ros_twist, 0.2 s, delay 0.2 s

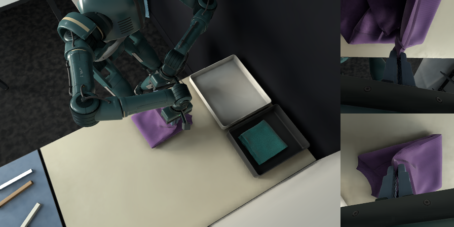R 458 -260 871, -7 -11 -99, -46 -88 13, 6. L 332 -190 871, -23 -37 -90, -41 -80 43, 4. Base. Camera 651 -577 1807, -22 33 -92, 86 50 -2

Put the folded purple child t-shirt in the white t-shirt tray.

right_twist: {linear: {x: 0.025, y: 0.055, z: -0.056}, angular: {x: -0.30, y: 0.20, z: 0.01}}
right_gripper: {position: 0.000}
left_twist: {linear: {x: 0.025, y: 0.046, z: -0.054}, angular: {x: -0.03, y: 0.02, z: 0.00}}
left_gripper: {position: 0.000}
cmd_vel: {linear: {x: 0.000, y: 0.000}, angular: {z: 0.00}}
